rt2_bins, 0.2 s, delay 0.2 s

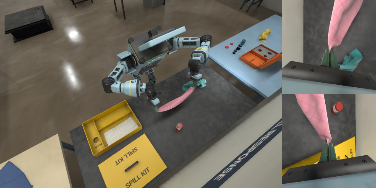R 562 -261 1039, 42 0 -91, 91 -1 42, 2. L 562 159 1042, 43 0 -90, -90 1 -43, 3. Base. Camera 902 -546 1973, -48 23 -85, 52 85 -6

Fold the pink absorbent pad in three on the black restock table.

0 103 128 104 128 141 128 247 103 128 104 128 140 128 246 128 128 128
